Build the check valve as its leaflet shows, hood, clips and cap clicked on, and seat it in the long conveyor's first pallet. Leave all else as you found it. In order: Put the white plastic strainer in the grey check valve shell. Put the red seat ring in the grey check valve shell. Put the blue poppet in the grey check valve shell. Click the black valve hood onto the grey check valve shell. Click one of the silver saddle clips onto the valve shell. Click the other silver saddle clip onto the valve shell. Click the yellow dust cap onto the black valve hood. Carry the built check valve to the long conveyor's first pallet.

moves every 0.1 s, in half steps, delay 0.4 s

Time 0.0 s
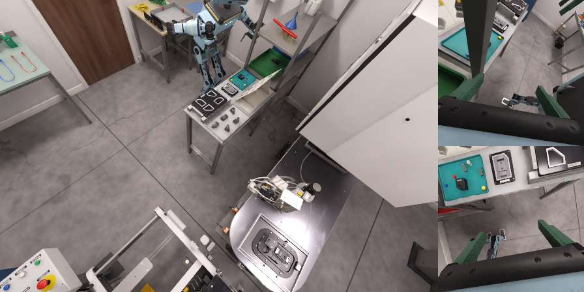C562 R517773625522596482435501424110e430737641 L602787695450565443415476547110e646799784

hold
B496500500
B485501500
B471501500
B458501500
B448502500
B442502500
B440502500
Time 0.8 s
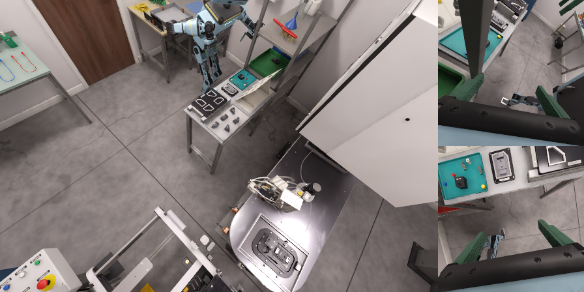C562 R515774627521596483435501424110e428737642 L600787697450565443415475547110e644799786

B441502500
B446502500
B456502500
B468502500
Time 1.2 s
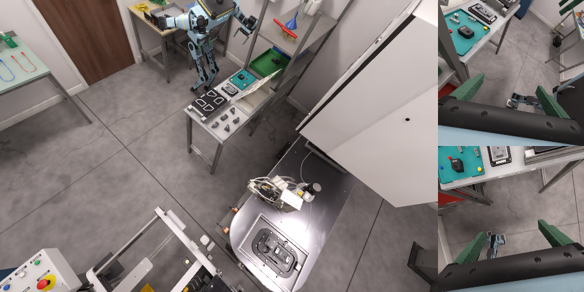C562 R497773643522596482435501424110e413737656 L582787713450565443415476547110e628799800

B483501500
hold
hold
hold
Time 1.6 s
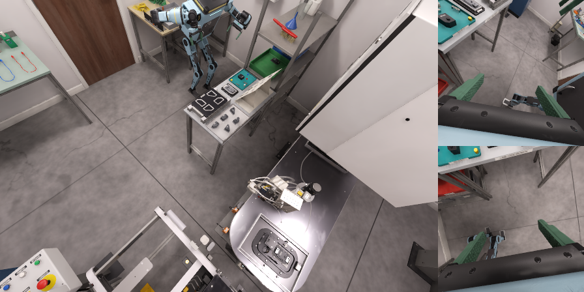C562 R480773659522596482435501424110e395737672 L565786728450565443415476547110e611799815

hold
hold
hold
hold
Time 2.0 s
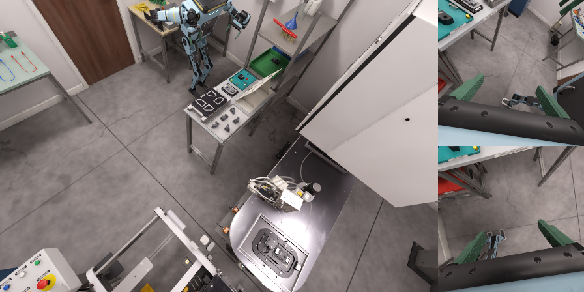C562 R480773659522596482435501424110e392737675 L564787729450565443415476547110e608799818

hold
hold
hold
R500488500e495474510 L500486500e502482504
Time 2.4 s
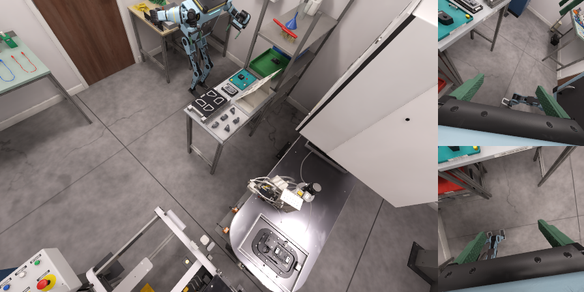C562 R479773660522596482435501424110e392737675 L564787729450565443415476547110e608799818

R498468502498500498500e491442519 L500466500498500498500e503454512
R498450502e489426519 L500448502498500496500e501430516
R498446502498500498500e493428510 L498446502498500498500e497428516
R500450500e496440502 L498450500e493432516
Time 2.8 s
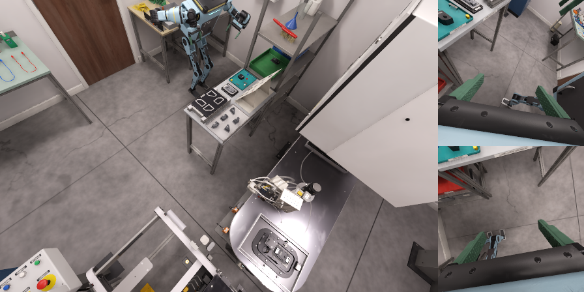C562 R479773660522596482435501424110e392737675 L564786729450565443415476547110e608799818

R502460500e500450494 L502462498e487438521
R504482498502500502500e503464484 L502484500502500502500e479450525
R504502498504500504500e505480486 L502504500504500504500e485476519
hold
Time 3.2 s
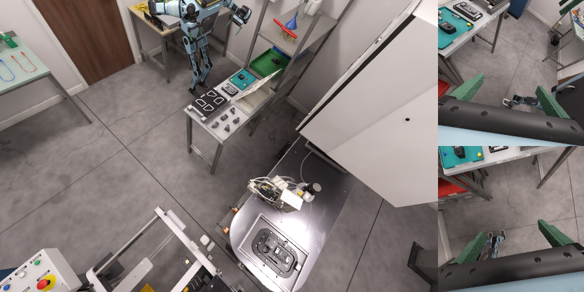C562 R479762660523595481435500424110e390723678 L564775729451565442415478548110e609787821

hold
hold
hold
hold
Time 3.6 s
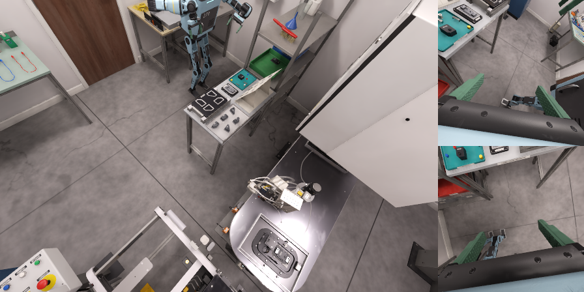C562 R479759660521596483435501424110e391715676 L564773729450565443415476547110e605776825

B501498498
B503495496
B504492493
B506490490
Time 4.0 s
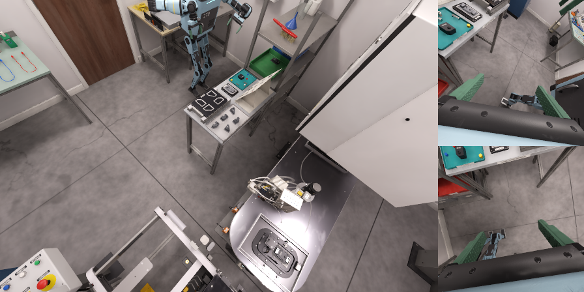C562 R479759660522596482435501424110e391715676 L564772729450565443415476547110e606777825

B507487487
B509484485
L500500498 B510482483
B511479480
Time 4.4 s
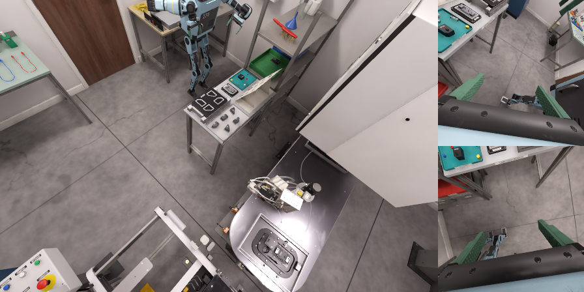C562 R477759657521596482434501425110e389715675 L563772726449565444416476548110e606777821

B512477478
B514474476
B515472474
R500500498 B516470471
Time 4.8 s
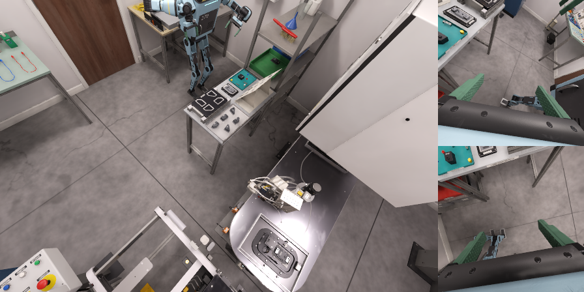C562 R470759650520596481430501428110e384715672 L559772714446565446418476552110e606777809

B517469470
B518467469
B518465467
B519463465
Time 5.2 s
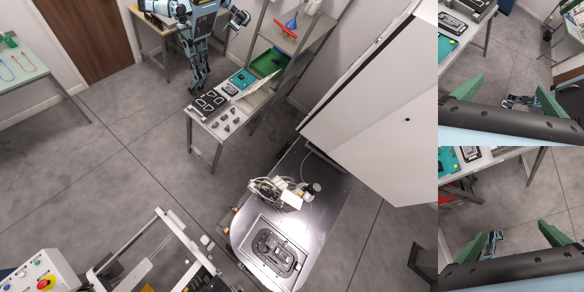C562 R457759639519596479425500434110e373715668 L551772696443565450422476558110e605777788

B520462464
B520461464
B520460463
B521459462
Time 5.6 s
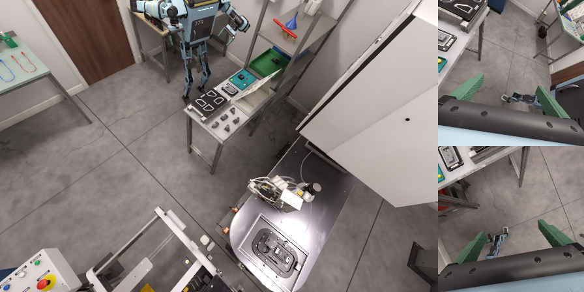C562 R440759627517596478419500441110e359715663 L538772675438565456428476566110e601777762

B521459462
B522459461
B522459461
B521459461
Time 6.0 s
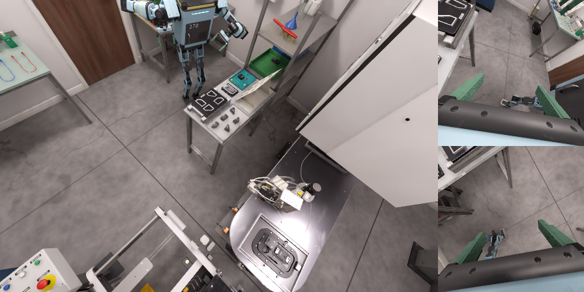C562 R418759615514596476413501451110e343715660 L522772651433565463436476573110e594777731

B521460462
B521460462
B520461463
B519462464
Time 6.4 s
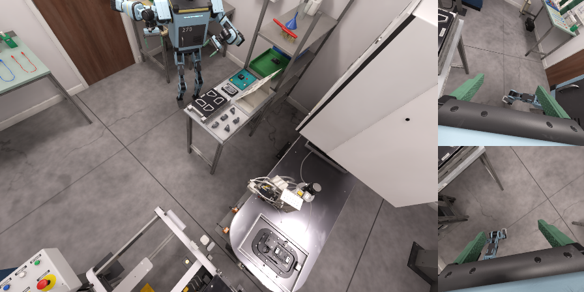C562 R395759604511596474408501461110e325715658 L502772629430565471445476580110e583777700

B519463466
B519464467
B518467469
B517468470
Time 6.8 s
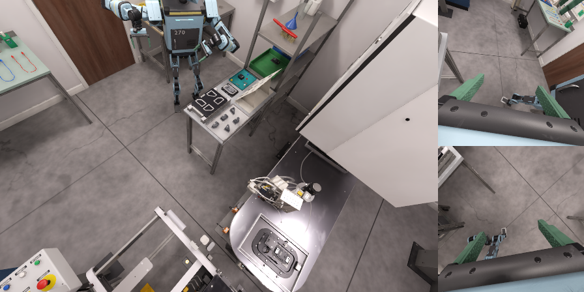C562 R371759597508596473404501472110e308715659 L480772609427565479454476586110e569777671

B516470471
B515472473
B514474476
B512477478
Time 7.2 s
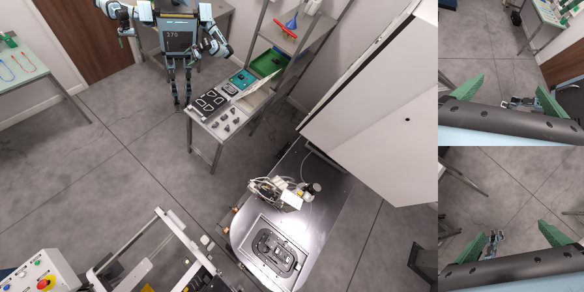C562 R350759593506596473402501481110e292715661 L459772595425565487463476590110e553777646

B511479480
B510482482
B509484485
B507487488
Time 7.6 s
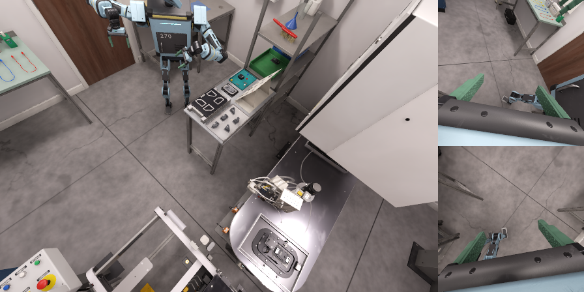C562 R332759592504596472401501489110e280715663 L442772584425565492470476592110e539777628

B506490490
B504493493
B502495496
hold
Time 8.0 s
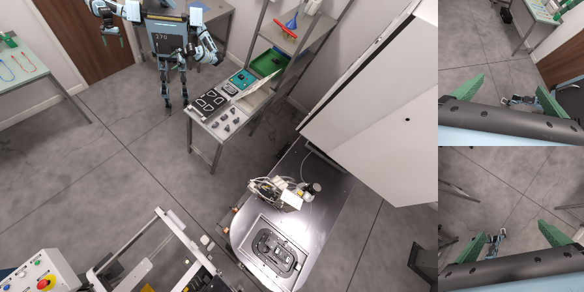C562 R321759591502596472400501494110e272715666 L430772579424565496475476594110e529777616

hold
hold
hold
hold
